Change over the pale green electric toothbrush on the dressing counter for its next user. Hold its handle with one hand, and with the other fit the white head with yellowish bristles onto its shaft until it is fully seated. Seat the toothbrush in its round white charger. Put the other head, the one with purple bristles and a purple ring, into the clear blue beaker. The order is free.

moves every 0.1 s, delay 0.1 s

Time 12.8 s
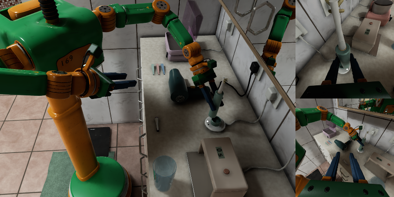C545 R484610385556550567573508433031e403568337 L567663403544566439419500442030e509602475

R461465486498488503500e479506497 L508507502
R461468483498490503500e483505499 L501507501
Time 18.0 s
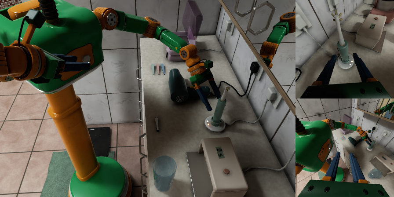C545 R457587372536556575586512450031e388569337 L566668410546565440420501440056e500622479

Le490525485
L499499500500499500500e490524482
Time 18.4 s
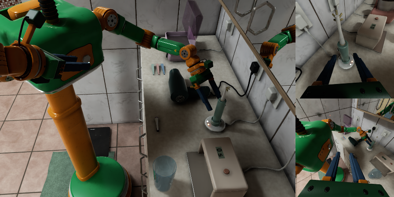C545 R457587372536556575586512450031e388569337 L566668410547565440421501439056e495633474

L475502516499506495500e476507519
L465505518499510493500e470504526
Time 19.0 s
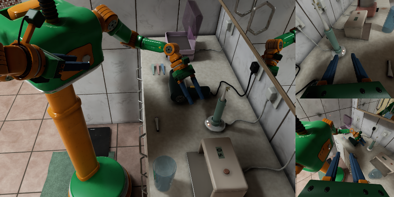C545 R457587372536556575586512450031e388569337 L547671419542559431411510455042e476637485

L450499501502514501500
L450504501503515504500
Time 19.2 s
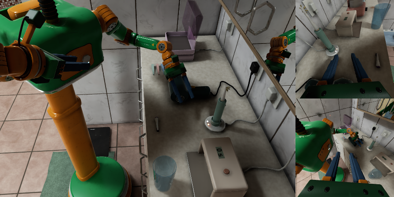C545 R457587372536556575586512450031e388569337 L536670420536559428407512464042e470636489

L451511501503515506500
L456518500502514507500
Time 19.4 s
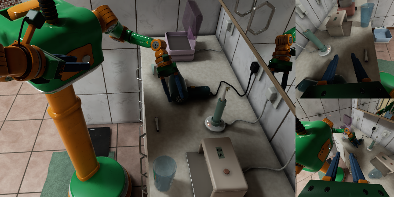C545 R457587372536556575586512450031e388569337 L525671421527562426404511474042e465634492

L461523500502513508500
L471520501502510507500
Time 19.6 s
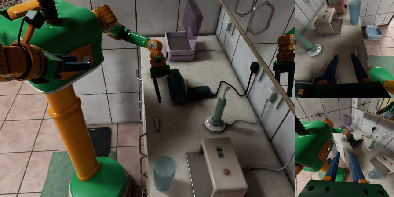C545 R457587372536556575586512450031e388569337 L516675421517565426402508484042e462633493

L481514501501506505500
L490507500501503503500
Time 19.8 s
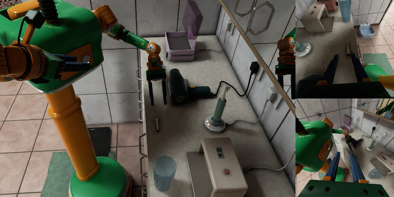C545 R457587372536556575586512450031e388569337 L509680422507567426400502493042e461632493

hold
hold
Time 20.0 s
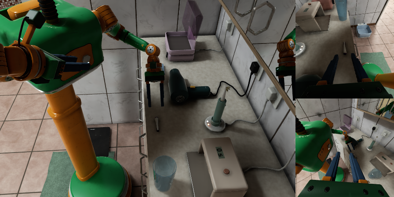C545 R457587372536556575586512450031e388569337 L507682422505567426400501494042e462632493

hold
hold
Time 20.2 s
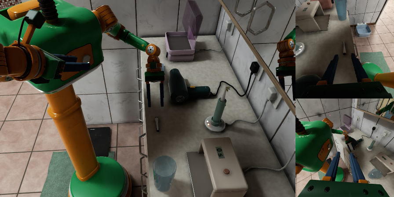C545 R457587372536556575586512450031e388569337 L507682422504567426400500494042e462632493

L500500501
hold
L500500501
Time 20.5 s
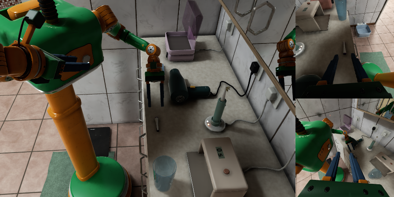C545 R457587372536556575586512450031e388569337 L507682422504567426400500494042e462632493

hold
hold
L499504496
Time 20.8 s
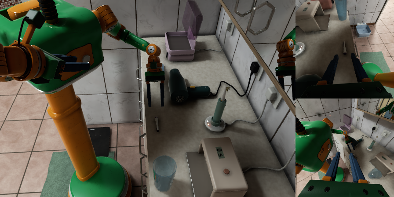C545 R457587372536556575586512450031e388569337 L507682422504567426400500494042e462632493

L500508492
L500512488
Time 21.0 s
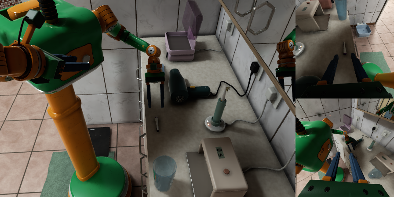C545 R457587372536556575586512450031e388569337 L507683420504567426400500494042e462633493

L500515485
L500514487499500500500
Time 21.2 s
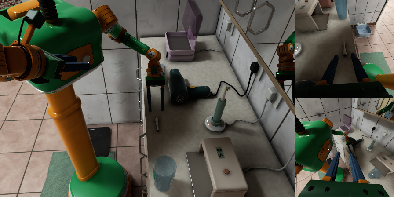C545 R457587372536556575586512450031e388569337 L508686417504567426400500494042e464635491

L500511491
L499508494
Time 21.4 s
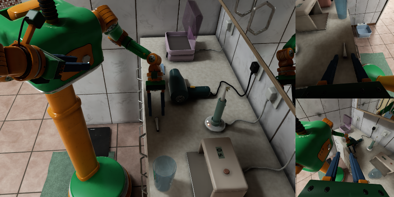C545 R457587372536556575586512450031e388569337 L508689414504566425400500495042e465637489

L499505497
hold
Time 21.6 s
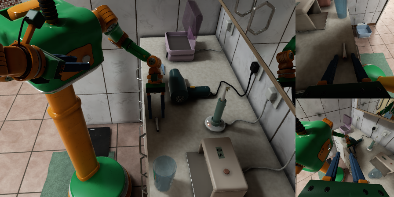C545 R457587372536556575586512450031e388569337 L508691413504566425400500495042e465638487

hold
L500500500500500500460
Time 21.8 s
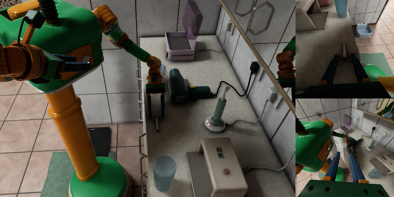C545 R457587372536556575586512450031e388569337 L508691413504566425400500494042e465638487

L500500500500500500460
L499500501500500500467
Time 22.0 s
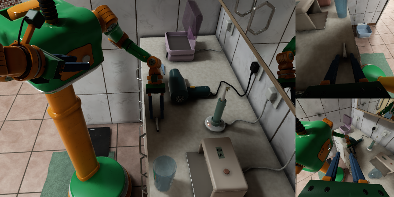C545 R457587372536556575586512450031e388569337 L508691413504566425400500494023e465638487

hold
L499499500
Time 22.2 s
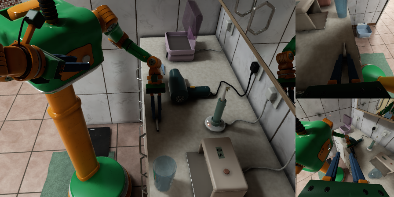C545 R457587372536556575586512450031e388569337 L508691413504566425400500494013e465638487

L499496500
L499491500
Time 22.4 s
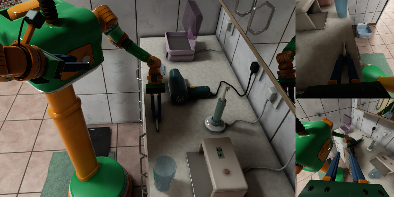C545 R457587372536556575586512450031e388569337 L508691413504567425400500494013e465638487

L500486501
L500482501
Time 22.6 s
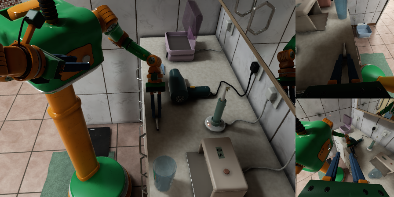C545 R457587372536556575586512450031e388569337 L508688413504567426400500494013e465638488

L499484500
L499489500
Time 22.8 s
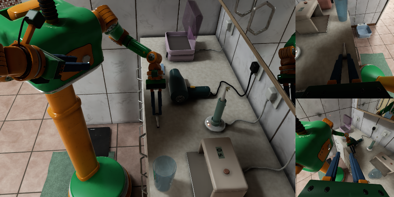C545 R457587372536556575586512450031e388569337 L508684413504567426400500494014e466636489

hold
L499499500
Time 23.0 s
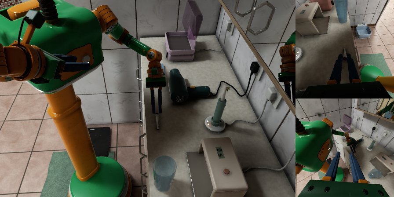C545 R457587372536556575586512450031e388570337 L508682413504567426400500494015e466636490

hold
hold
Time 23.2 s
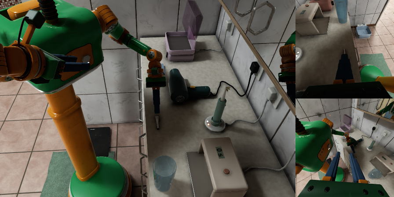C545 R457587372536556575586512450031e388569337 L508682413504567426400500494000e466636490

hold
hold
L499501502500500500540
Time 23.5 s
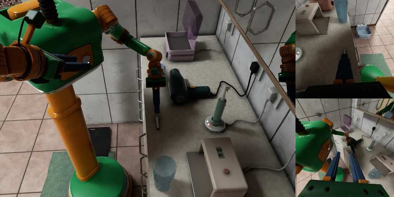C545 R457587372536556575586512450031e388569337 L508682413504567425400500495000e466636490

L499502503500500500540
L500504505500501500536
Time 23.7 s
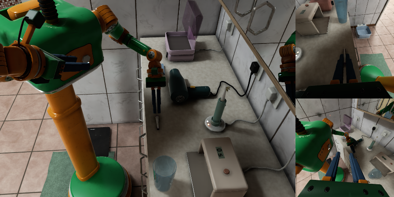C545 R457587372536556575586512450031e388569337 L508683413504567425400500495017e466635490

L500507507
L500510506501501500500
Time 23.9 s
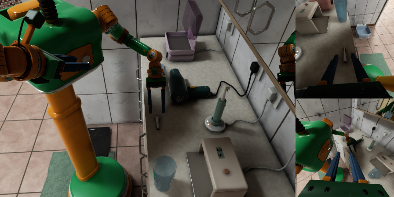C545 R457587372536556575586512450031e388569337 L508684415503566425400500495042e466635490

L500513504
L499514501
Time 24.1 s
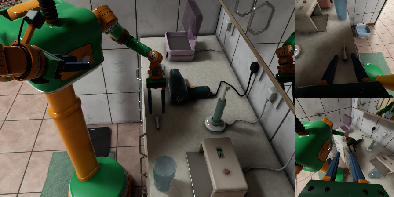C545 R457587372536556575586512450031e388569337 L508687416503567426400500496042e466636489

L499514500
L499510499
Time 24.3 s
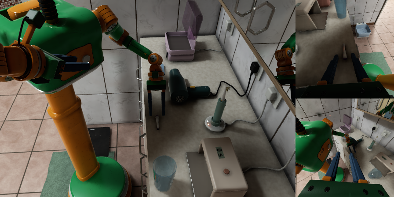C545 R457587372536556575586512450031e388569337 L508690416503567426400500496042e466637489

L499505500
hold
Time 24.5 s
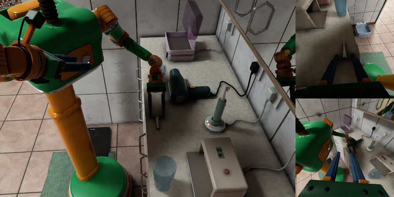C545 R457587372536556575586512450031e388569337 L508691415503567426400500496042e466637488

hold
L499500500500500499460
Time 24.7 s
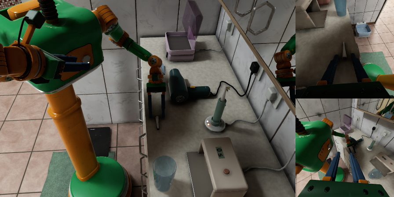C545 R457587372536556575586512450031e388569337 L508692415503567426400500496042e466638488

L499500500500500500460
L499500500500500500473
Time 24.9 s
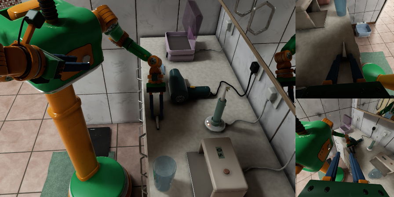C545 R457587372536556575586512450031e388569337 L508692415503567426400500496017e466638488

hold
L500499501
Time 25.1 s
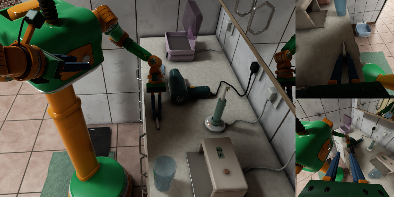C545 R457587372536556575586512450031e388569337 L508692415503567426400500496013e466638488

L500496501
L499491500
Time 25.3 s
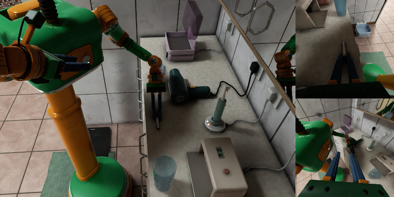C545 R457587372536556575586512450031e388569337 L509691415503567426400500496013e466638488

L499485500
L499482500
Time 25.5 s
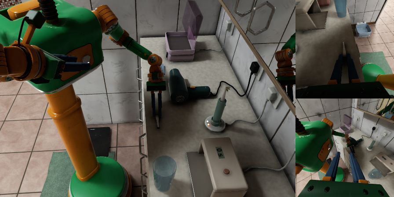C545 R457587372536556575586512450031e388569337 L508689415503567426400500496013e466637489

L499485500
L500490500
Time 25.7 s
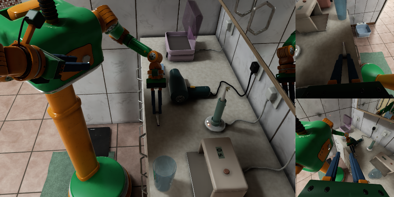C545 R457587372536556575586512450031e388569337 L508685415503568426400500496013e466635490

L500494500
L499498500
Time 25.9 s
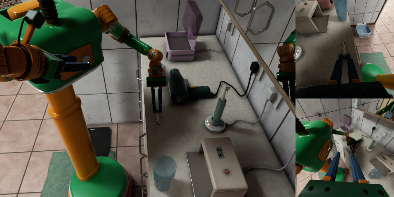C545 R457587372536556575586512450031e388569337 L509683415503567426400500496013e467634491

hold
hold
L499498497500502499500
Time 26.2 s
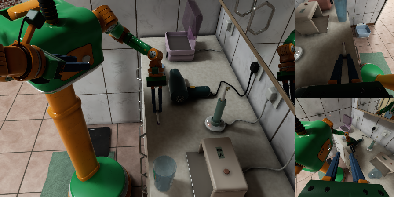C545 R457587372536556575586512450031e388569337 L508683415503567426400500496013e466634491

L500496493501505497500
L501492488502509494500
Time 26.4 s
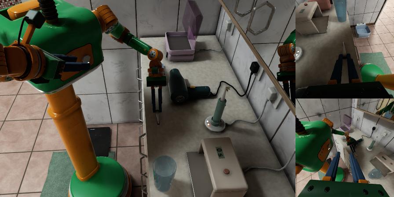C545 R457587372536556575586512450031e388569337 L508683415502567426400501497013e467635491

L500489483503512491500
L500488480504513490500
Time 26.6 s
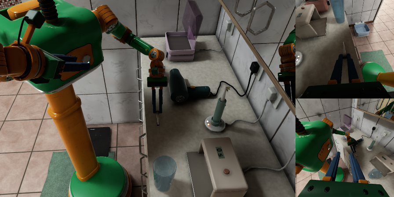C545 R457587372536556575586512450031e388569337 L509680411500569428400507507013e473634489

L501488480504514490500
L501486479503515490500
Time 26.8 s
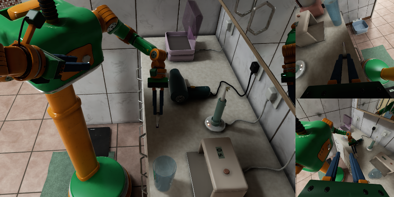C545 R457587372536556575586512450031e388569337 L509679408499571430402512514013e476634488

L500486479503514490500
L500486479503514490500
